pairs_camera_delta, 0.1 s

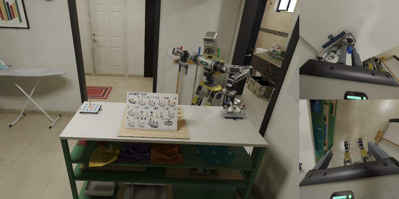R 365 -300 2142, -3 90 44, -43 -41 80, 110. L 700 24 1759, -3 90 44, -68 -34 65, 16. Base. Camera 927, 3 -90 -44

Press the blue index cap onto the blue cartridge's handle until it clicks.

R: position x=+0 y=+0 z=+0 | L: position x=+1 y=+6 z=-4 grip=-15 | base forward=+0 left=+0 turn_left=+0.0
